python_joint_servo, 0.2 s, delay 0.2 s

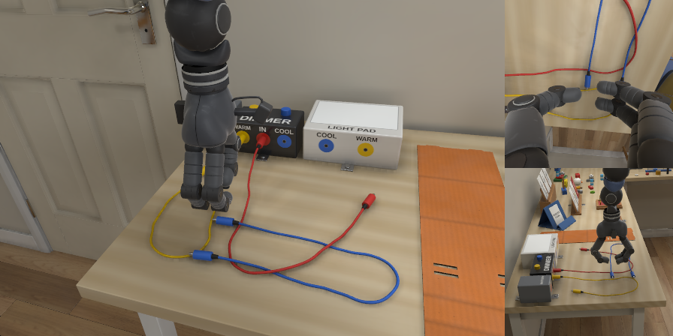R joints 114 13 -126 114 -54 11 -10, 649 18 827, 0 0 -100, -96 -29 1, 22, tips 0 -23 159, 15 21 160, -15 21 160. Torso joints 612. Camera 269 -295 1191, 70 46 -55, 51 -86 -7
arm.servo_j([1.998, 0.228, -2.198, 1.984, -0.940, 0.187, -0.183])
arm.gripper.move(0.022)
arm.move_thumb(0.000, -0.023, 0.159)
arm.move_index(0.015, 0.021, 0.160)
arm.move_middle(-0.015, 0.021, 0.160)
torso.move(0.612)

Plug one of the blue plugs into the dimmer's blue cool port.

arm.servo_j([1.981, 0.231, -2.210, 1.978, -0.932, 0.173, -0.206])
